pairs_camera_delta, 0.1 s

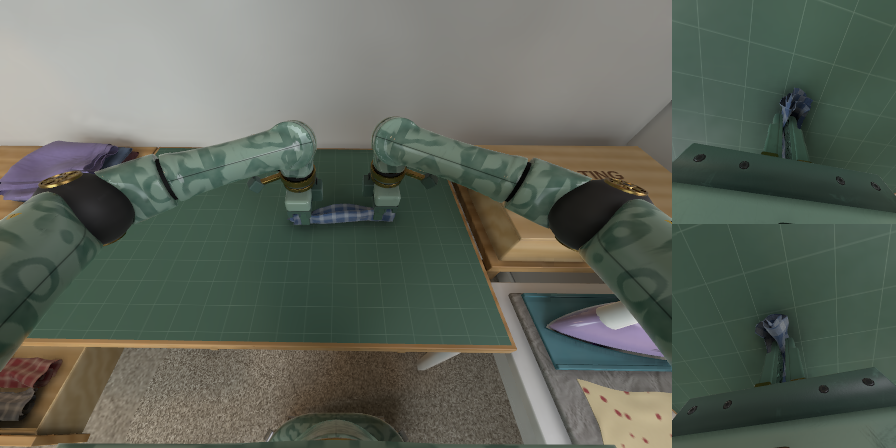R 101 -26 607, -1 57 82, -1 82 -57, 6. L -72 -15 599, 1 58 82, 1 -82 58, 6. Base. Head 0 52. Camera 1283, 0 -62 -78

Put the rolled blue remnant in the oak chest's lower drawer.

R: position x=+0 y=-8 z=-16 rotation rx=-0.9 ry=+0.2 rz=-0.1 grip=-1 | L: position x=-1 y=-10 z=-14 rotation rx=-0.4 ry=-0.2 rz=+0.2 grip=-1 | base forward=+0 left=+0 turn_left=+0.0 | head pan=+0.0 tilt=+0.1
